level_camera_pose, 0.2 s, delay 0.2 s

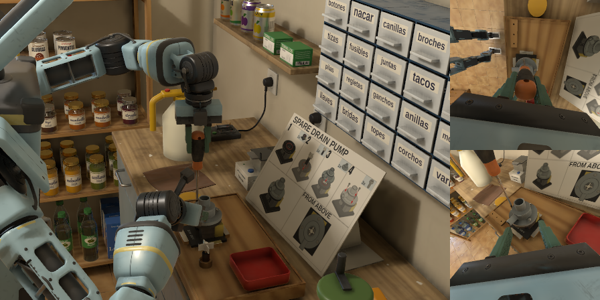R -55 721 1200, 31 53 79, 93 0 -36, 55. L -48 607 1328, 0 100 0, 99 0 17, 33. Base. Camera 877, 1 42 91, 100 -3 0
R486680550531553579593500464055 L488652582500600500599500517033 B500500500

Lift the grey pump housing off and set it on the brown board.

L489652581500600500573500432000
